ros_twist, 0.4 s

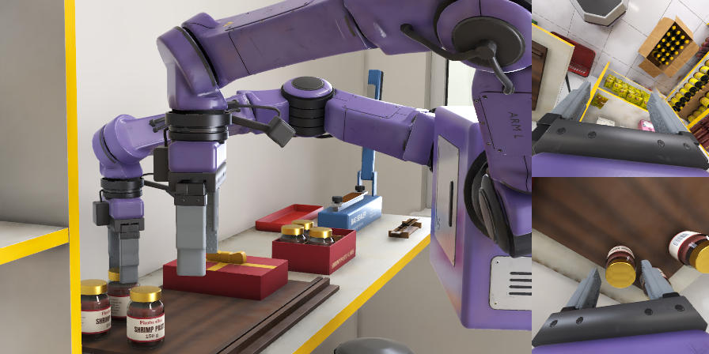R 618 -220 934, 0 -1 -100, -44 90 -1, 68. L 426 252 1076, 0 0 -100, 0 100 0, 94. Base. Camera 294 1179 1290, 6 -99 -14, -100 -7 1

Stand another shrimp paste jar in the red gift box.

right_twist: {linear: {x: -0.001, y: -0.001, z: -0.001}, angular: {x: 0.00, y: 0.00, z: 0.00}}
right_gripper: {position: 0.068}
left_twist: {linear: {x: 0.000, y: 0.000, z: 0.000}, angular: {x: 0.00, y: 0.00, z: 0.00}}
left_gripper: {position: 0.094}
cmd_vel: {linear: {x: 0.000, y: 0.000}, angular: {z: 0.000}}
